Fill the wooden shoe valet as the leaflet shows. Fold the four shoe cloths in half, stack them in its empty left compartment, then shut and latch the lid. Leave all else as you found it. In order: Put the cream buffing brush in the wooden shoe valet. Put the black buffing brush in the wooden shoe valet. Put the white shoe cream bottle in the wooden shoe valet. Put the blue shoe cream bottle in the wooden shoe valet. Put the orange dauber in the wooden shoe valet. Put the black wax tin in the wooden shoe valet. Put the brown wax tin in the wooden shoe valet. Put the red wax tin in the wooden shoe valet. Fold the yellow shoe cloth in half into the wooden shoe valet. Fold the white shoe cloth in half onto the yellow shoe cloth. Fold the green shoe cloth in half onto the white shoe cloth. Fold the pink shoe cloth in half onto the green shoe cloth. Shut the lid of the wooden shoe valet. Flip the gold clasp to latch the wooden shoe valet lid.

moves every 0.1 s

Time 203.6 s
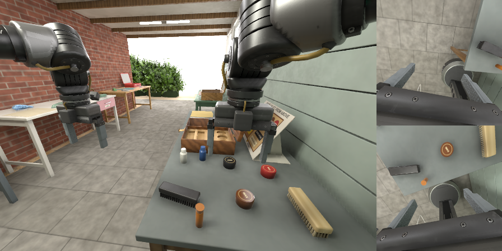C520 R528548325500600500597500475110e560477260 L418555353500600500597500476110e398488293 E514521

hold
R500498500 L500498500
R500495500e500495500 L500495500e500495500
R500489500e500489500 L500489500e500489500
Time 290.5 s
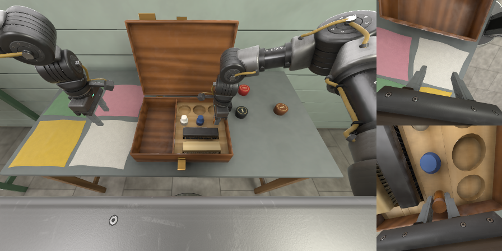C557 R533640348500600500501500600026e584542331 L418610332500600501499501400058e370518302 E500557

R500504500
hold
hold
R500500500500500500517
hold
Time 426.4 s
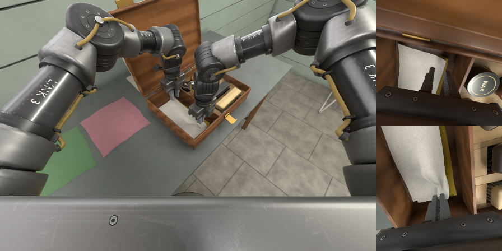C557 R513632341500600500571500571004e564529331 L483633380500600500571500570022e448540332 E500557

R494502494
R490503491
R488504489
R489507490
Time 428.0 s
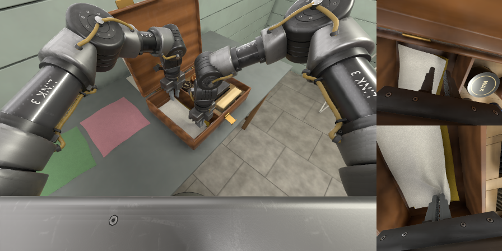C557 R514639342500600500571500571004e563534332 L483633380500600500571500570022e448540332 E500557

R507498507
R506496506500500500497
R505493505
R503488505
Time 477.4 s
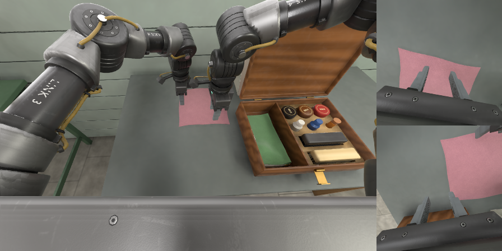C557 R525611337500600500491500600044e578515326 L492631374500600499494501600048e452540332 E500557

hold
hold
hold
hold
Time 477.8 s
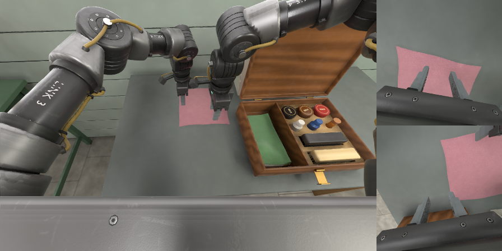C557 R525611337500600500491500600044e579515326 L493633375500600500494500600048e454541332 E500557

L501504500
L502508500
L503514501
L504517502500501500500
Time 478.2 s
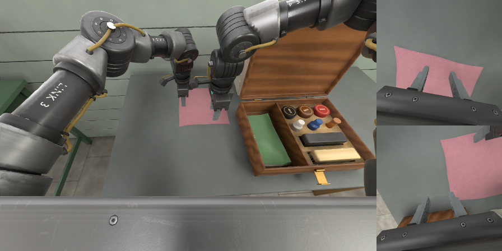C557 R525611337500600500491500600044e579515326 L493636375500600500494500600048e455543331 E500557

L504519501
L504517500
L502512500
L501508500
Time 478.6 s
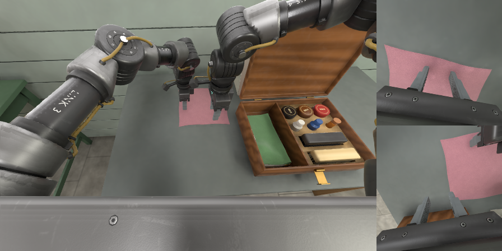C557 R525612337500600500491500600044e578515326 L495643375500600500495500600048e458549331 E500557

L500506500
L500506500
L500504500
L500503500
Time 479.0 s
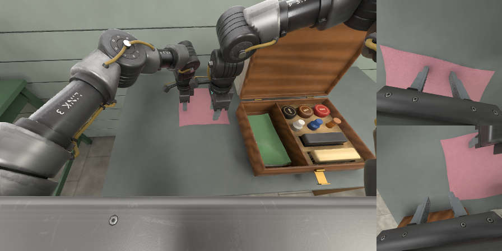C557 R525611337500600500491500600044e578515326 L495645375500600500495500600048e459550331 E500557

hold
hold
hold
L500502500500500501495
hold
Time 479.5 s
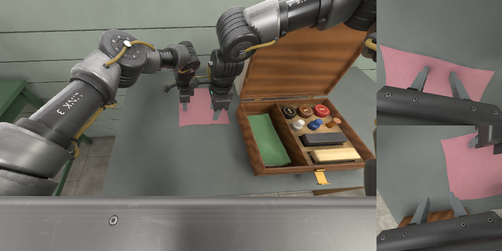C557 R525611337500600500491500600044e579515326 L495645376500600500495500600048e459551331 E500557

L500502500500500500495
hold
hold
hold
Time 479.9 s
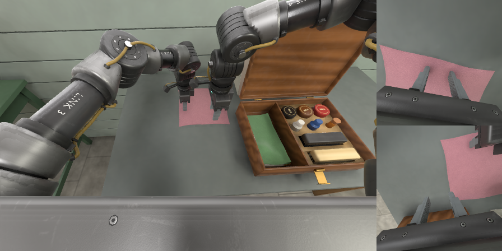C557 R525611337500600500491500600044e579515326 L495645376500600500495500600044e459551331 E500557

L499502500500500500495
hold
hold
hold
L500502500500500500495
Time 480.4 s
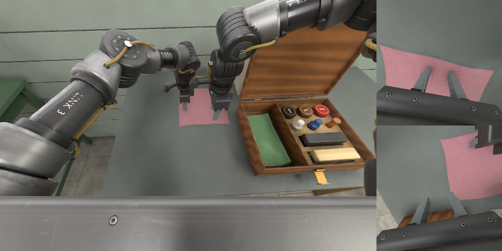C557 R525611337500600500491500600044e578515326 L495645376500600500495500600040e459550331 E500557

hold
hold
hold
L500502500500500500495
hold
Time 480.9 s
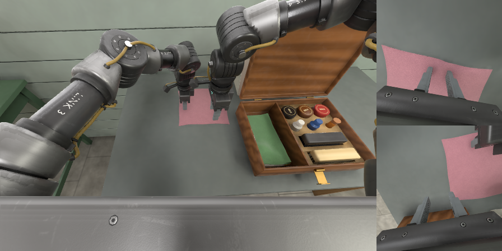C557 R525611337500600500491500600044e578515326 L495645376499600500495500600032e459551331 E500557

hold
hold
L499502500500500500495
hold
hold
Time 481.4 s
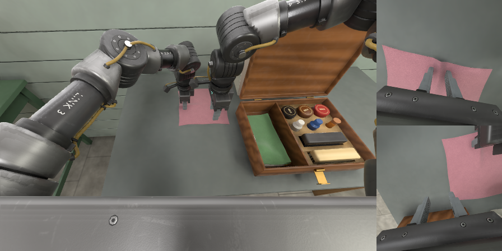C557 R525611337500600500491500600044e578515326 L495645375499600500495500600028e459550331 E500557

hold
L499502501500500500495
hold
hold
hold
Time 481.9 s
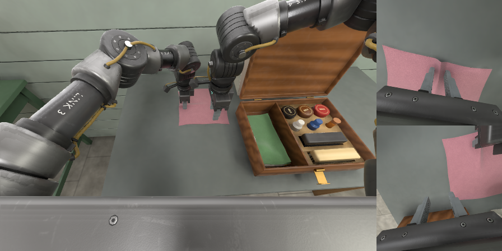C557 R525611337500600500491500600044e578515326 L495645376499600500495500600023e459551331 E500557

L500502500500500500496
hold
hold
hold
L499502500500500500494
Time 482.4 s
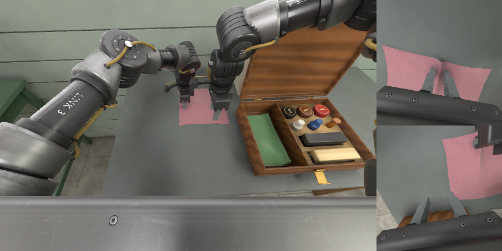C557 R525611337500600500491500600044e579515326 L495645376499600500495500600020e459551331 E500557

hold
hold
hold
L499502500500500500496
hold
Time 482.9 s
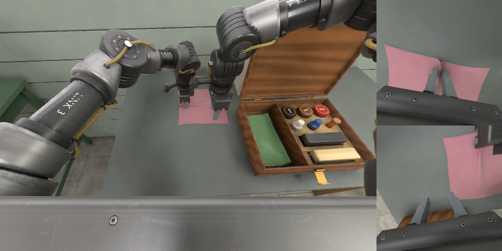C557 R525611337500600500491500600044e578515326 L495645375499600500495500600012e459550331 E500557

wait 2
L500502500500500500495
hold
L500502500500500500503
hold
